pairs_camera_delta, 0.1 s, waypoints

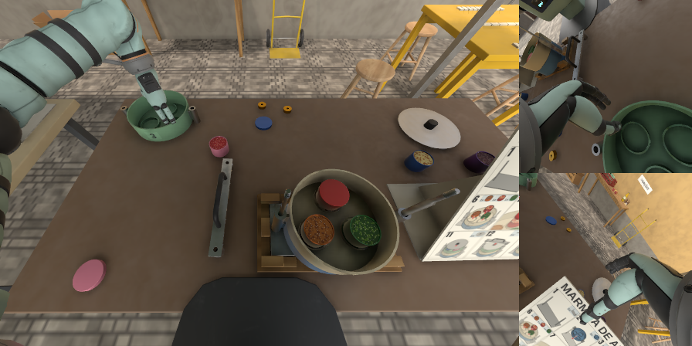R 410 -105 175, 0 51 86, -17 -85 50, 81, tips 13 -10 103, 18 89 104, 3 90 105. L -273 -167 494, -18 29 94, -59 -79 13, 34, tips 13 -16 105, 18 -62 105, 4 -63 105. Base. Head 0 43. Camera 436, 0 -51 -86

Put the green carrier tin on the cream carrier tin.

R: position x=+0 y=+0 z=+0 rotation rx=-0.3 ry=+0.0 rz=+0.0 thumb thumb_x=+0 thumb_y=+0 thumb_z=+0 index index_x=+0 index_y=+0 index_z=+0 middle middle_x=+0 middle_y=+0 middle_z=+0 | L: position x=-1 y=+23 z=+35 rotation rx=+0.1 ry=-0.3 rz=+0.2 grip=-11 thumb thumb_x=+0 thumb_y=-4 thumb_z=+0 index index_x=+0 index_y=+6 index_z=+0 middle middle_x=+0 middle_y=+4 middle_z=+0 | base forward=+1 left=+1 turn_left=+0.0 | head pan=+0.4 tilt=+0.0
